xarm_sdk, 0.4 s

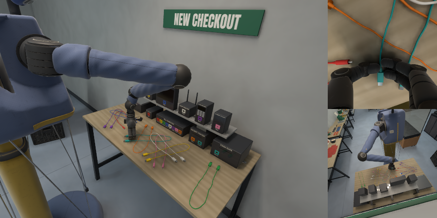R 522 -183 2, 1 0 -100, -54 -84 0, 4, tips 0 -17 158, 15 5 160, -15 14 160. Base. Camera -145 -1050 787, 68 58 -45, 67 -74 6
arm.set_servo_cartesian([522.3, -182.6, 2.1, -179.9, -0.5, -32.6])
arm.set_gripper_position(22)
arm.move_thumb(0.0, -16.8, 158.5)
arm.move_index(15.2, 5.2, 160.0)
arm.move_middle(-15.2, 14.1, 159.7)
base.move(0.0, 0.0, 0.0)

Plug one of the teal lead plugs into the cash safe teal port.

arm.set_servo_cartesian([522.2, -182.9, 7.1, -179.9, -0.4, -32.6])
arm.set_gripper_position(0)
arm.move_thumb(0.0, -10.3, 155.6)
arm.move_index(15.2, 2.8, 157.5)
arm.move_middle(-15.2, 9.2, 157.9)
base.move(-0.1, 0.0, 0.0)
